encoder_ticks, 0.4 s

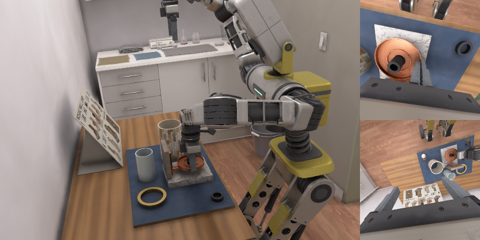R joints 167 31 -145 67 -36 115 -163, 369 -305 1318, 0 0 -100, 0 100 0, 110. L joints 105 16 -117 106 -81 65 -95, 376 27 879, 0 0 -100, 0 100 0, 3. Torso joints 384. Base. Camera 531 1052 1551, -11 -90 -42, -99 15 -8
3953,2400,400,2814,1635,3359,188,110,3247,2230,722,3259,1126,2786,968,3,384,0,0,2048

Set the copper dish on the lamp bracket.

3953,2400,400,2814,1635,3359,188,110,3251,2231,725,3260,1130,2790,969,16,384,0,0,2048
